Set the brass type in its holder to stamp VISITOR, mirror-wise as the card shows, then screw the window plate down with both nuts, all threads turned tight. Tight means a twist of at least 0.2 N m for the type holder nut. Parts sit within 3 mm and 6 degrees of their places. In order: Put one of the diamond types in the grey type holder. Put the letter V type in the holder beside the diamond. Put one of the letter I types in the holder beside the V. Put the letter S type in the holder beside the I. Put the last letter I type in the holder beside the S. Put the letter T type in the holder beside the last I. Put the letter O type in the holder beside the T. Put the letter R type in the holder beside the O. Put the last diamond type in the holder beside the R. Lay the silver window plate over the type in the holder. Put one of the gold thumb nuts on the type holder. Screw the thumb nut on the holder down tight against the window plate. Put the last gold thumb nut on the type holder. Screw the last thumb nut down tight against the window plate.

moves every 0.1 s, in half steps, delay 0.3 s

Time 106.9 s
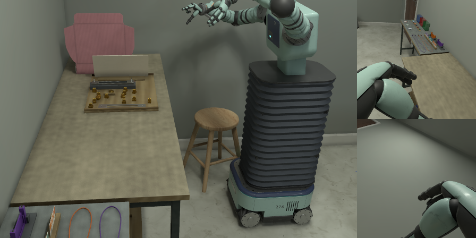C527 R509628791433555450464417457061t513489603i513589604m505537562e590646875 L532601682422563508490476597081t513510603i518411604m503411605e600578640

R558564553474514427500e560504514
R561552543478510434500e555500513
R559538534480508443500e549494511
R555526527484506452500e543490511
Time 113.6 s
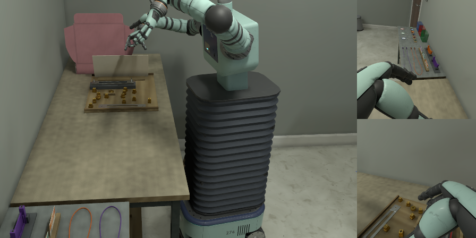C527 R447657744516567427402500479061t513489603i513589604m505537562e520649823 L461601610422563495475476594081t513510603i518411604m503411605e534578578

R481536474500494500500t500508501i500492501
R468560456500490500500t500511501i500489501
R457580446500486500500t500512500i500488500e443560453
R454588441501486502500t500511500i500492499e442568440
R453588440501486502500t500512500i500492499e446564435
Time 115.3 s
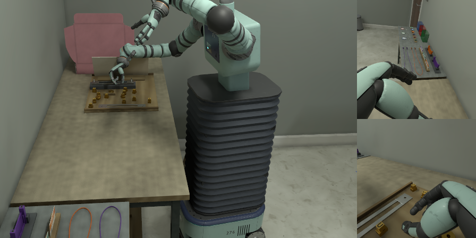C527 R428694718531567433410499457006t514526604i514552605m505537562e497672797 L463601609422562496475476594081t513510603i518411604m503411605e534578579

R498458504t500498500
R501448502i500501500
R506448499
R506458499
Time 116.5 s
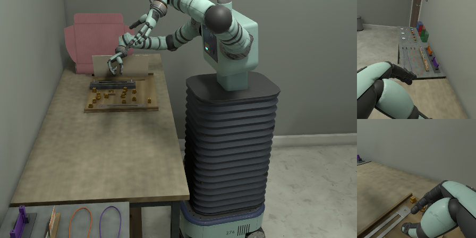C527 R427680719531567433409500458010t513523604i513555605m505537563e493665801 L461601610422563495475476594081t513510603i518411604m503411605e535578578

R521540485562500528500e475492487
R523546484568500531500e471498476
R521544485567500532500e471506464
R517532489552500527500e475512464
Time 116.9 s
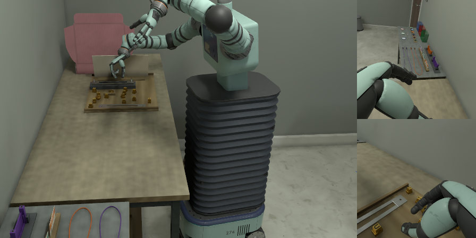C527 R429685718524582448409500458010t513523604i513555605m505537563e491663802 L461601610422563495475476594081t513510603i518411604m503411605e535578578

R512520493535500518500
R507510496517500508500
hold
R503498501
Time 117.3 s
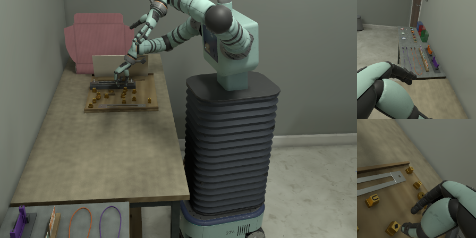C527 R433696716502600495409500458010t513523604i513555605m505537563e486664796 L461601609422563495475476594081t513510603i518411604m503411605e535578578

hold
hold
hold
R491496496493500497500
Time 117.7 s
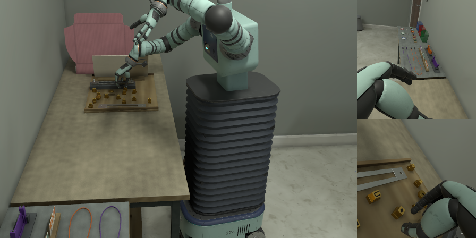C527 R433697716500600499409499458010t513523604i513555605m505537563e485665793 L461601610422563495475476594081t513510603i518411604m503411605e535578578

R478494490483498492500
R460494485470498486500
R448494480462500481500
R454492483467500485500
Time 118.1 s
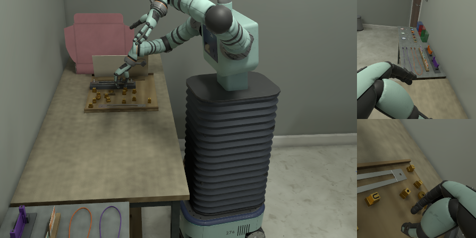C527 R431697715502600495409500458010t513523604i513555605m505537563e485665793 L461601610422563495475476594081t513510603i518411604m503411605e535578578

R470492490478500490500
R488494496488500496500
hold
hold
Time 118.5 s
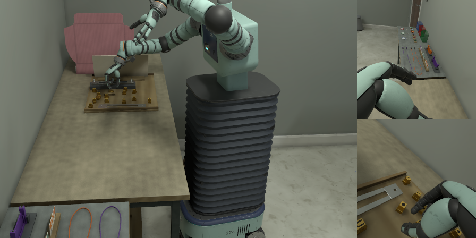C527 R422696711514595472410501457010t513523604i513555605m505537563e482665791 L461601610422563495475476594081t513510603i518411604m503411605e535578578

hold
R491498508504488502500
R477500516509472506500
R460500530514454510500
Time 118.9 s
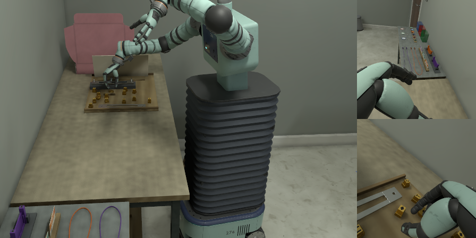C527 R421696711515594469410500457010t513523604i513555605m505537563e482665791 L461601610422563495475476594081t513510603i518411604m503411605e535578578

R445498541517438513500e461470475
R439498545517430516500e457476461
R439500545514428519500e456476452
R441500546512428523500
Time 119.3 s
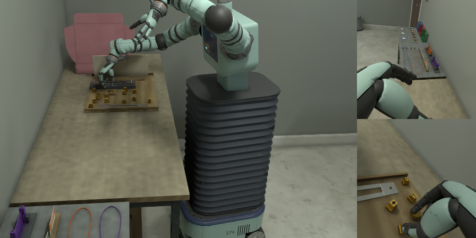C527 R415696715517596478421500439010t513523604i513555605m505537563e478661790 L461601610422563495475476594081t513510603i518411604m503411605e535578578

R444498546509432523500
R458498535506448517500
R474498523504466514500
R489498512503482508500
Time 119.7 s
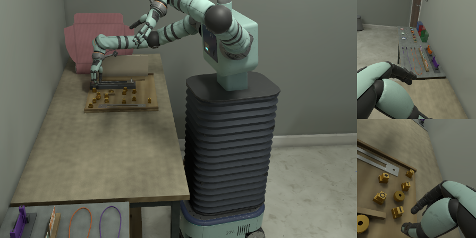C527 R399697727508600497470500405010t513523604i513555605m505537563e469655781 L461601610422563495475476594081t513510603i518411604m503411605e535578578

hold
hold
R503496501
R503498501
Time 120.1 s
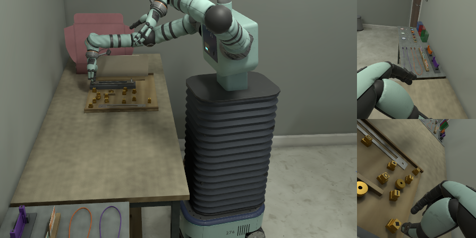C527 R394697731501600500492500400010t513523604i513555605m505537563e463650772 L461601610422563495475476594081t513510603i518411604m503411605e535578578

R503508501
R503520501500502500500
R504532500
R504538500501502502500t500503500i500497500
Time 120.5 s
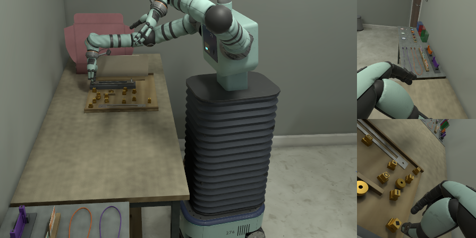C527 R394698731500600500492500400010t513523604i513555605m505537563e463650772 L461601610422563495475476594081t513510603i518411604m503411605e535578578

R504528500t500505500i500495500
R504516500i500495500
R503506501t500504500i501494500
Rt500501500i500497500
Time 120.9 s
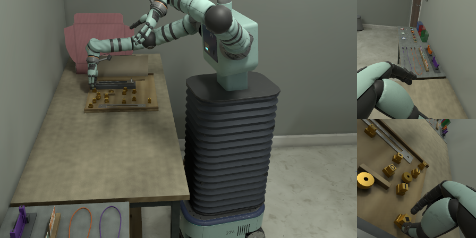C527 R394705731500600500491500400009t513524604i513555605m505537563e464652770 L461601610422563495475476594081t513510603i518411604m503411605e535578578

Rt500504499i500495499m500500499
Rt500508497i501492496m500500497
R503496501t501511496i502489495
R503488501500498500500i502490496m500500497
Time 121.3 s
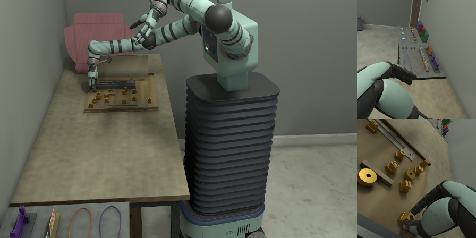C527 R394707731500600501490501400004t513527605i513550606m505537563e464653769 L461601610422563495475476594081t513510603i518411604m503411605e535578578

R502482499t501511497m500500497
R502490499
R503504501i501490497m500500497
R504506500
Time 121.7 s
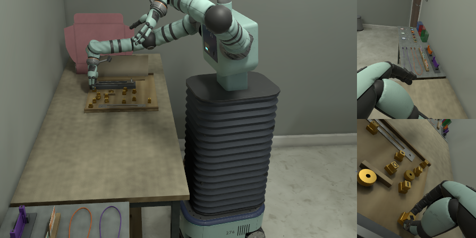C527 R394706731500600501491501400002t513528604i513549605m505537559e464653769 L461601610422563495475476594081t513510603i518411604m503411605e535578578

R503502498
R503498501i502489496m500500498
hold
hold
